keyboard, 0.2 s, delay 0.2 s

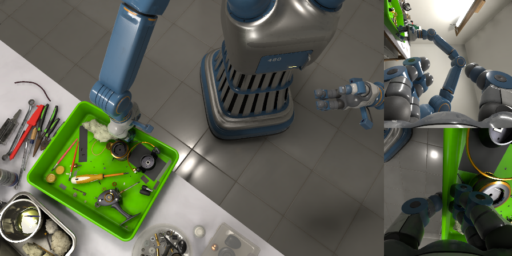R -188 847 277, -1 100 -1, -48 -1 -88, 0, tips 0 -12 115, 15 10 119, -15 10 119. L 351 688 311, -93 -34 -13, 35 -93 -11, 50, tips 0 37 116, 15 -35 117, -15 -35 117. Camera 901, 0 95 31, 100 0 0

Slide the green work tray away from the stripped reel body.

R> a4 w20 q3
